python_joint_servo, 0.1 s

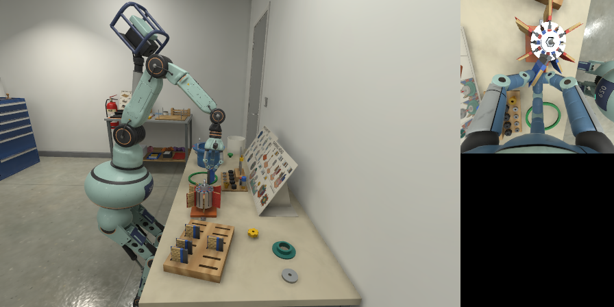R joints 11 13 111 -19 49 -150, 395 -149 190, -8 -27 -96, -89 45 -6, 3, tips 0 -13 146, 5 5 144, -7 5 144. Torso joints 247. Base. Camera 407 -1137 612, 7 94 -33, 100 -6 5
arm.servo_j([0.190, 0.233, 1.943, -0.338, 0.863, -2.621])
arm.gripper.move(0.003)
arm.move_thumb(0.000, -0.013, 0.146)
arm.move_index(0.005, 0.005, 0.144)
arm.move_middle(-0.007, 0.005, 0.144)
torso.move(0.247)
base.move(0.000, 0.000, 0.000)

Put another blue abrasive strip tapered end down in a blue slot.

arm.servo_j([0.190, 0.235, 1.947, -0.340, 0.855, -2.626])
arm.gripper.move(0.000)
arm.move_thumb(0.000, -0.002, 0.140)
arm.move_index(-0.006, -0.004, 0.136)
arm.move_middle(0.002, -0.002, 0.138)
